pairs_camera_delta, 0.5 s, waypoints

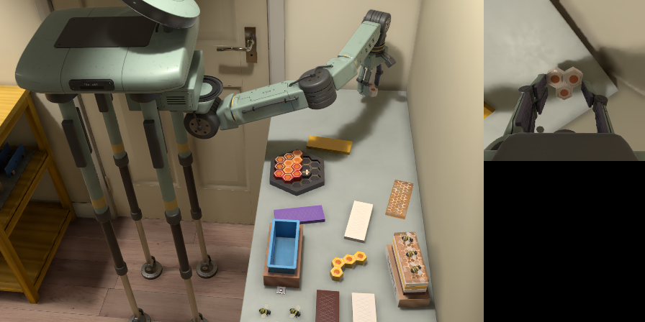R 449 -266 1971, 6 73 68, 78 -46 43, 61. Base. Camera 1242, -6 -73 -68

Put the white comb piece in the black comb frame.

position x=-107 y=+102 z=-108 rotation rx=-1.1 ry=-15.3 rz=-13.8 grip=-5 | base forward=+0 left=+0 turn_left=+0.0
